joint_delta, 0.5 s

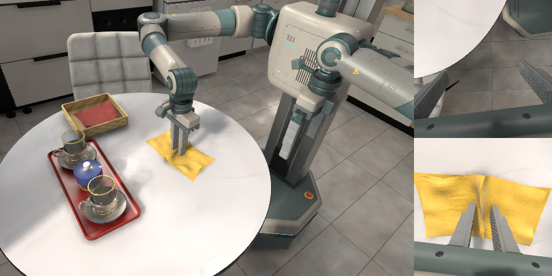R joints 87 28 -92 102 -94 87 -106, 590 -101 753, 0 0 -100, 0 -100 0, 27. L joints 101 49 -78 131 108 -100 -6, 439 219 929, 0 0 -100, -100 0 0, 128. Torso joints 541. Camera 1058 428 1409, -58 -50 -64, -72 69 11

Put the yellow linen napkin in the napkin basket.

R500499500498501500499483
